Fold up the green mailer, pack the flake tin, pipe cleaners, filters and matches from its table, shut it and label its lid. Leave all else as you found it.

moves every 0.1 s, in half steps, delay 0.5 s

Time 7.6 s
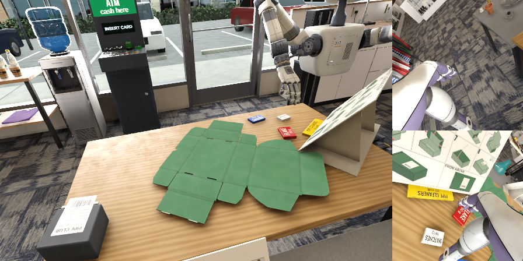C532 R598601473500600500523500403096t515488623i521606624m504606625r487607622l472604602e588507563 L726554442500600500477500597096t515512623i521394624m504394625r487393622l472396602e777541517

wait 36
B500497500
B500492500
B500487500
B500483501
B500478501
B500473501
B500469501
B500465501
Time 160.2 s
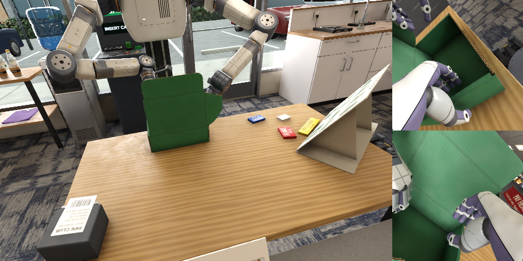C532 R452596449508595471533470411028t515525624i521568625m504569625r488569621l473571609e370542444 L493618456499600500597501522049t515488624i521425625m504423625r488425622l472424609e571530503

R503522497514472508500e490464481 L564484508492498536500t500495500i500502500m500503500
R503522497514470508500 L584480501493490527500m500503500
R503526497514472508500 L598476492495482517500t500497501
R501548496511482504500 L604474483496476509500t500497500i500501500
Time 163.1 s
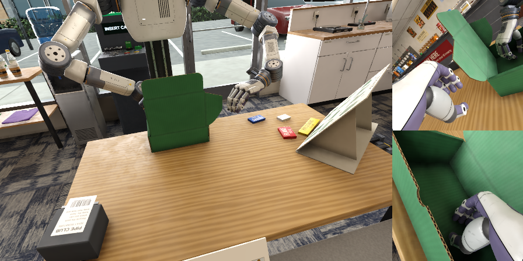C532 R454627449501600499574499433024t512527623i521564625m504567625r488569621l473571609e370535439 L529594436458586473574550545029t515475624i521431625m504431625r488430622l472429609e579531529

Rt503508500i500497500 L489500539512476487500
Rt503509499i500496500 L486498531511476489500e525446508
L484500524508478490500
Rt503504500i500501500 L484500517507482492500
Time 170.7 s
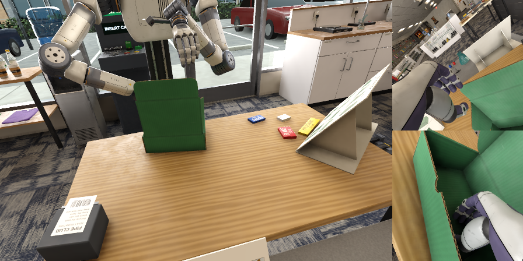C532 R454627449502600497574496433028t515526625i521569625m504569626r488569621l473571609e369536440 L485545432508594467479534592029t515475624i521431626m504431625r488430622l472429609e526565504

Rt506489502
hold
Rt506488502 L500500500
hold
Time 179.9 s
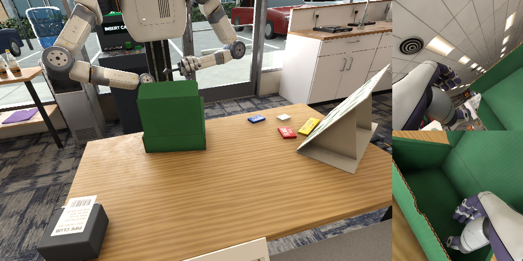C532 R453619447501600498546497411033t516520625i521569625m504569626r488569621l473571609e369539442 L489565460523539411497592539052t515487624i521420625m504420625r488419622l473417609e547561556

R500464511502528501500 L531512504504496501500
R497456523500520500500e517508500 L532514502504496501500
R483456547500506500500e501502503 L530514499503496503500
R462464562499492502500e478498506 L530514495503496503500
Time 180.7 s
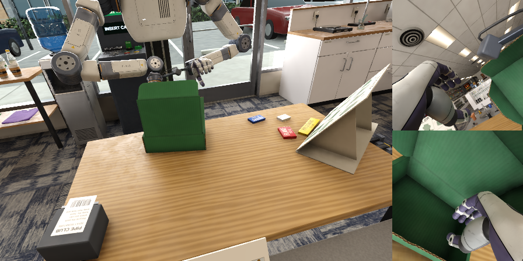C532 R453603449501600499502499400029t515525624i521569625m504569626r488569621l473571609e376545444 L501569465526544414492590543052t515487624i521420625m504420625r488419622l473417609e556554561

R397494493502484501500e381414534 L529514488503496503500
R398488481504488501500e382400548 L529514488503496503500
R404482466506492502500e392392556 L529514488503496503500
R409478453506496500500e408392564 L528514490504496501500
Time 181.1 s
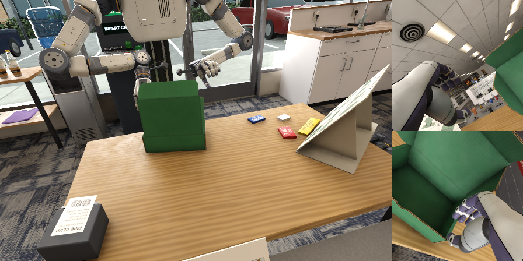C532 R438599459500600499514499401029t515525624i521569625m504569626r488569621l473571609e364541446 L508572463527547416489588545052t515487624i521420625m504420625r488419622l473417609e558552561

R413476444506498500500 L528516490504496501500
R414474440508498501500 L529516488504496501500
R416472441507498503500 L529514488503498503500
R418472441506498502500 L527514487503498503500
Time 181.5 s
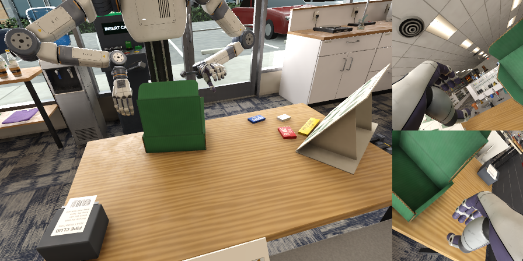C532 R416597457499600501525501403029t515525624i521569625m504569626r488569621l473571609e338523453 L513575461529549418486587547052t515487624i521420625m504420625r488419622l473417609e560550560

R433478452504498501500 L522512489
R451484466504500501500 L516508493502498501500
R475492481502500501500 L508504497
L503502499500498500500
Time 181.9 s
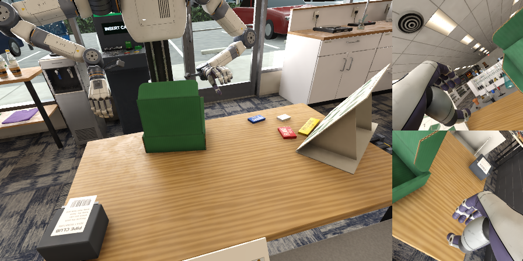C532 R397592445498600506527506404029t515525624i521569625m504569626r488569621l473571609e321502468 L520578458530551420483586548052t515487624i521420625m504420625r488419622l473417609e562549559

hold
hold
L500500500
hold
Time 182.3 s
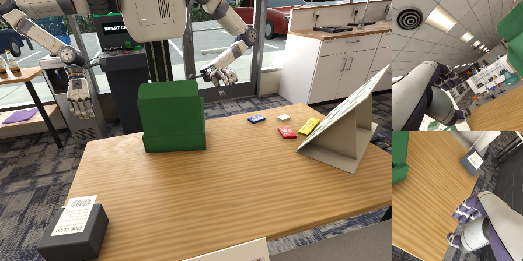C532 R384588436497600509528510404029t515525624i521569625m504569626r488569621l473571609e315493482 L524581456530553421481585550052t515487624i521420625m504420625r488419622l473417609e564548558

R499502502 L500500500
R499502504 L499500502
R499500504
L499500502
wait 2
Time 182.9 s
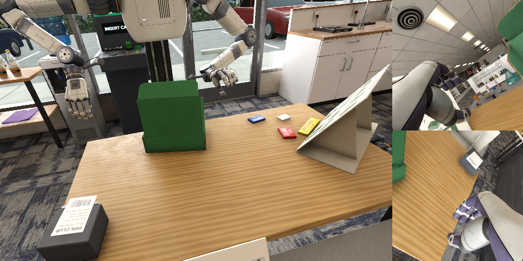C532 R384588436497600509528509404029t515525624i521569625m504569626r488569621l473571609e314492483 L524581456531553421481585549052t515487624i521420625m504420625r488419622l473417609e564548558

L500500500 B501502498
B501511491
B501524480
B501538468
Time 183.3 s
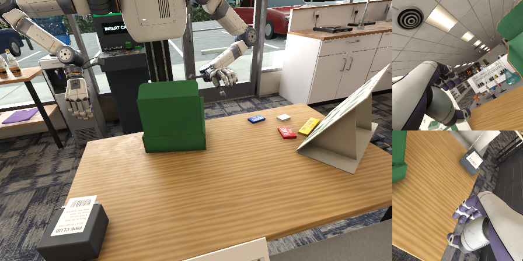C532 R384588437497600509528509404029t515525624i521569625m504569626r488569621l473571609e314492484 L524581457531553421481585549052t515487624i521420625m504420625r488419622l473417609e564548558

R509496504 B501550459
B500558453
B498562450
B496560450
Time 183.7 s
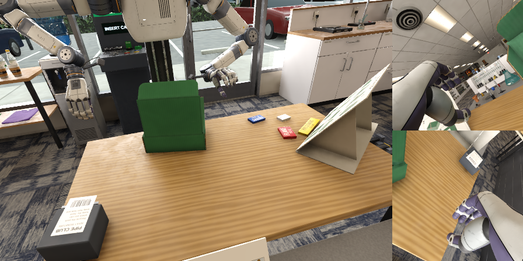C532 R384588438498600509526509404029t515525624i521569625m504569626r488569621l473571609e315492485 L524580456529553420482585550052t515487624i521420625m504420625r488419622l473417609e565548557

B494555453
B493545461
B493535470
B495520482
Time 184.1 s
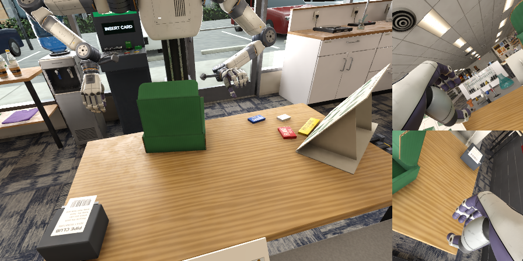C532 R394588452498600509514509401029t515525624i521569625m504569626r488569621l473571609e329492505 L535581452519553417488585551052t515487624i521420625m504420625r488419622l473417609e586548549

hold
hold
hold
hold
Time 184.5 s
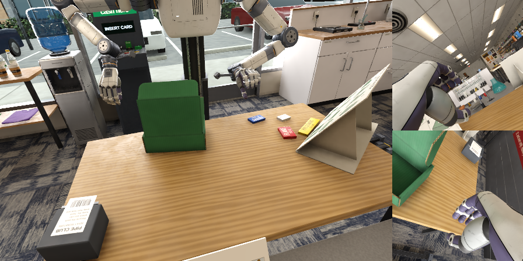C532 R404588466499600509502509400029t515525624i521569625m504569626r488569621l473571609e348492530 L544581450509553416494585552052t515487624i521420625m504420625r488419622l473417609e608548538

hold
hold
hold
hold
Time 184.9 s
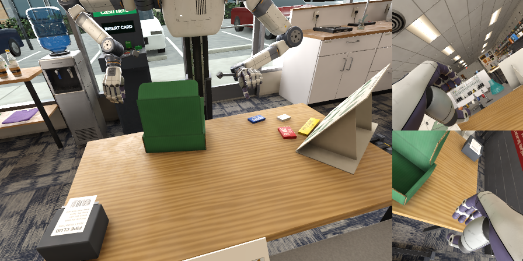C532 R406588470500600509499509400029t515525624i521569625m504569626r488569621l473571609e353492535 L545581449506553415496585553052t515487624i521420625m504420625r488419622l473417609e613548535

hold
hold
L527508502500494500500
L555516503502488501500
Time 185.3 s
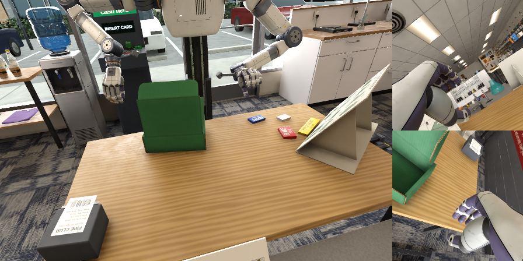C532 R406588470500600509499509400029t515525624i521569625m504569626r488569621l473571609e352492535 L546581449506553415496585553052t515487624i521420625m504420625r488419622l473417609e613548535

L579524501502482501500
L594530503502478501500
L602534504502476501500
L604532503502476501500
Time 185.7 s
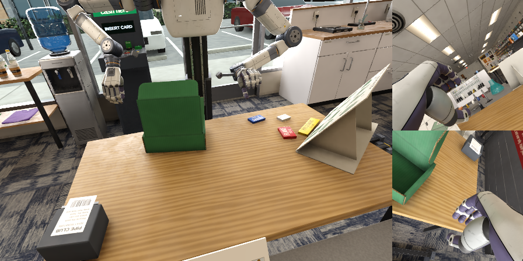C532 R406588470500600509499509400029t515525624i521569625m504569626r488569621l473571609e353492535 L546581449507553415496585553052t515487624i521420625m504420625r488419622l473417609e613548535

L606532504502476501500e519474501
L604532503502476501500
L601530501503476499500
L601530501504474500500
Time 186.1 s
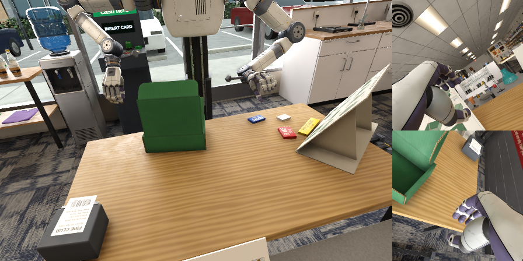C532 R406588470500600509499509400029t515525624i521569625m504569626r488569621l473571609e353492535 L564586450518554418488584553052t515487624i521420625m504420625r488419622l473417609e617544538

L598530503504472501500
L594532501504472501500
L591540493502478501500
L587548483502488501500e494510487
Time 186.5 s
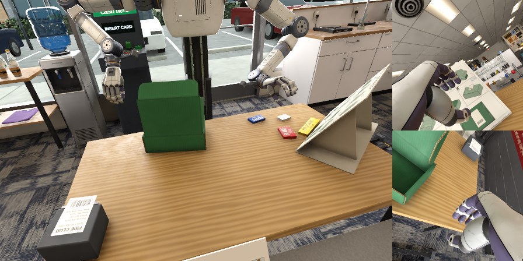C532 R406588470500600509499509400029t515525624i521569625m504569626r488569621l473571609e353492535 L587593451531555422479583551052t515487624i521420625m504420625r488419622l473417609e620538538

L570554470e487522480
L553556463e479532477
L534538468e484526481
L522512478
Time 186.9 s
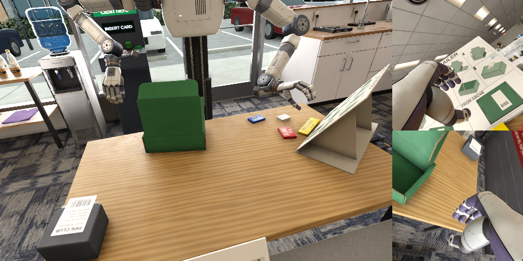C532 R406588470500600509499509400029t515525624i521569625m504569626r488569621l473571609e353492535 L608600451544557431469582548052t515487624i521420625m504420625r488419622l473417609e621537539

L519498480
L524498477
L527500474
L526500472
